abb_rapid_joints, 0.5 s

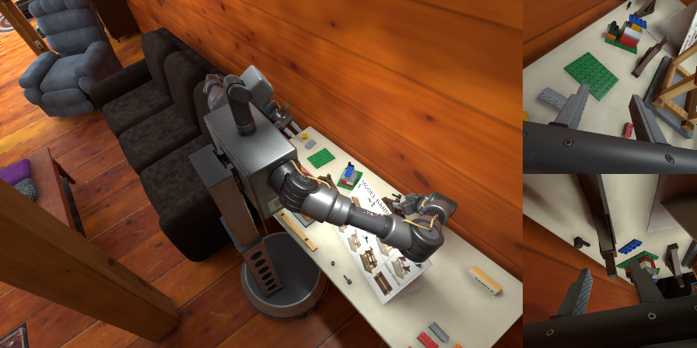R joints 60 53 -85 79 -45 23 33, 533 -305 880, 10 66 -74, -99 15 0, 49. L joints 26 74 -62 109 -24 17 -125, 406 313 920, 28 -77 -58, -87 -46 19, 54. Torso joints 841. Base. Camera -173 -739 2105, 19 61 -77, 85 -50 -19
T_ROB_R: MoveAbsJ [59.8,52.7,-85.4,78.6,-44.7,22.8,32.7], vmax, fine, tool0;
T_ROB_R: g_MoveTo 49.3;
T_ROB_L: MoveAbsJ [25.6,73.7,-61.6,108.9,-24.3,17.0,-125.3], vmax, fine, tool0;
T_ROB_L: g_MoveTo 53.5;
Set_torso [840.5];
Set_base [0.0,0.0,0.0];

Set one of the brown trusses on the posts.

T_ROB_R: MoveAbsJ [58.5,51.2,-86.1,76.9,-43.1,22.2,32.2], vmax, fine, tool0;
T_ROB_R: g_MoveTo 48.7;
T_ROB_L: MoveAbsJ [25.6,73.6,-61.6,108.8,-24.3,17.0,-125.3], vmax, fine, tool0;
